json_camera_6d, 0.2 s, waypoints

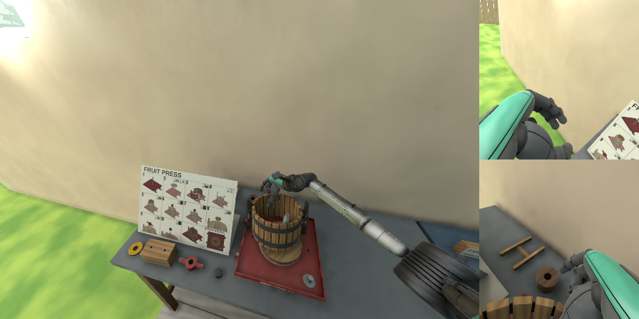R 113 164 720, -44 79 44, -17 -55 82, 60, tips 14 -6 123, 15 94 125, 6 44 74, -10 40 66, -21 39 60. L -540 173 318, 45 17 88, 81 33 -48, 28, tips 15 -25 124, 24 -68 126, 6 -68 125, -10 -40 66, -22 -39 59. Base. Camera 676, 0 -82 -58
{"right": {"position": [0.113, 0.164, 0.720], "rotation": [-0.885, -0.283, -0.370, -0.165, -0.551, 0.818], "gripper": 0.060, "thumb": [0.014, -0.006, 0.123], "index": [0.015, 0.094, 0.125], "middle": [0.006, 0.044, 0.074], "ring": [-0.010, 0.040, 0.066], "little": [-0.021, 0.039, 0.060]}, "left": {"position": [-0.540, 0.173, 0.318], "rotation": [0.375, -0.927, -0.010, 0.810, 0.333, -0.483], "gripper": 0.028, "thumb": [0.015, -0.025, 0.124], "index": [0.024, -0.068, 0.126], "middle": [0.006, -0.068, 0.125], "ring": [-0.010, -0.040, 0.066], "little": [-0.022, -0.039, 0.059]}, "base": [0.000, 0.000, 0.000]}

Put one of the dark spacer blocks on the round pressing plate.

{"right": {"position": [0.113, 0.164, 0.722], "rotation": [-0.884, -0.282, -0.373, -0.168, -0.553, 0.816], "gripper": 0.045, "thumb": [0.012, 0.013, 0.125], "index": [0.015, 0.094, 0.125], "middle": [0.006, 0.043, 0.073], "ring": [-0.010, 0.040, 0.066], "little": [-0.021, 0.039, 0.060]}, "left": {"position": [-0.540, 0.171, 0.321], "rotation": [0.374, -0.927, -0.008, 0.810, 0.331, -0.484], "gripper": 0.028, "thumb": [0.014, -0.025, 0.124], "index": [0.024, -0.068, 0.126], "middle": [0.006, -0.068, 0.125], "ring": [-0.010, -0.040, 0.066], "little": [-0.021, -0.039, 0.059]}, "base": [0.000, 0.000, 0.000]}
